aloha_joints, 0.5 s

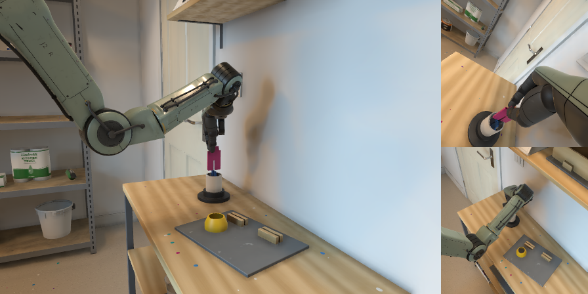R joints 3 25 92 40 -94 -59, 655 115 998, 9 10 -99, 39 91 13, 0, tips 20 45 148, 24 62 150, 8 54 76, -13 51 68. Torso joints 730. Camera 68 -763 1201, 57 80 -19, 82 -58 1
[0.053, 0.428, 1.611, 0.703, -1.649, -1.029, 0.00, 0.020, 0.045, 0.148, 0.024, 0.062, 0.150, 0.008, 0.054, 0.076, -0.013, 0.051, 0.068, 0.730]

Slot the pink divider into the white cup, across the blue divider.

[0.053, 0.405, 1.558, 0.700, -1.590, -1.079, 0.00, 0.024, 0.059, 0.143, 0.025, 0.047, 0.144, 0.008, 0.053, 0.077, -0.013, 0.051, 0.068, 0.730]
